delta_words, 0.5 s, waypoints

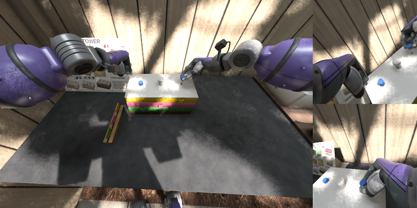R 126 297 402, -67 73 -8, 0 11 99, 7, tips 15 31 124, 16 61 125, 7 44 63, -10 42 56. L -116 269 393, 18 94 29, -26 33 -91, 0, tips 21 -44 80, 17 -48 125, 6 -44 74, -10 -40 66. Base. Camera 480, 0 78 63, 100 0 0

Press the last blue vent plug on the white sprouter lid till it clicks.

R down 12 tipaway 1 ccw 1 tipleft 12 close 7t502516494i502483494m500500500r500500500 L right 40 tipaway 0t500500500i500501500m500500501r500500500 B500500500
